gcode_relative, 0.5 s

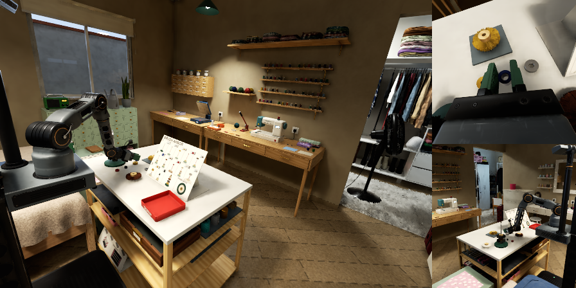R 544 223 866, 91 -10 -41, -11 -99 0, 24. Base. Camera -70 -1037 1428, 72 62 -31, 67 -74 8

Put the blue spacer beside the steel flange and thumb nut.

G91 G1 X5.2 Y-6.2 Z-55.3 A0.0 B0.0 C0.0 S15.3
